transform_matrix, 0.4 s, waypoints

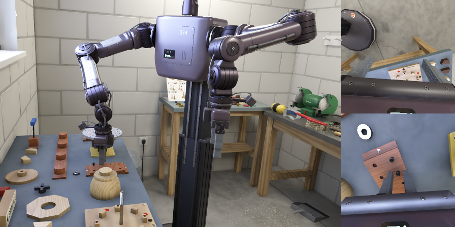R 419 -140 39, 0 0 -100, -79 -61 0, 22. L 439 381 252, 0 0 -100, 84 54 0, 110. Base. Camera 1192 745 552, -79 -56 -25, -59 80 7
right matrix: 0.610 -0.792 0.000 0.419 -0.792 -0.610 -0.003 -0.140 0.002 0.001 -1.000 0.039; gripper: 0.022
left matrix: -0.541 0.841 0.004 0.439 0.841 0.541 0.003 0.381 0.000 0.005 -1.000 0.252; gripper: 0.110
base: 0.000 0.000 0.000

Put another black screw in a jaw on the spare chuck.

right matrix: 0.610 -0.792 0.002 0.419 -0.792 -0.610 -0.002 -0.140 0.003 0.000 -1.000 0.035; gripper: 0.000
